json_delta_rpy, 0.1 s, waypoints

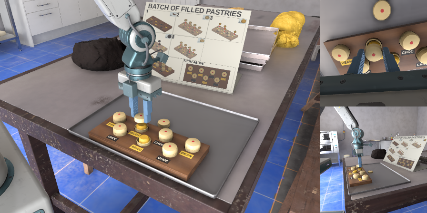R 472 3 68, 0 0 -100, 20 -98 0, 36. Base. Camera 107 -513 477, 55 65 -52, 76 -65 0

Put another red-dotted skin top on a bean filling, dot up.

{"arm": {"position": {"x": 0.1, "y": -0.3, "z": -15.2}, "rotation": {"roll": 0.1, "pitch": 0.3, "yaw": 0.0}}, "base": {"forward": 0.1, "left": 0.0, "turn_left": 0.0}}
